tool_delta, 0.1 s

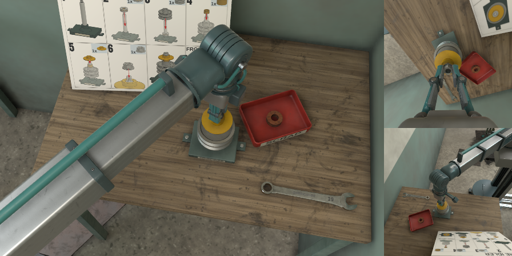R 60 831 428, 0 100 0, 51 0 86, 18. Base. Camera 1008, 0 91 42, 100 0 0

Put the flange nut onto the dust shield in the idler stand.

R500500504500500500495 B500500500
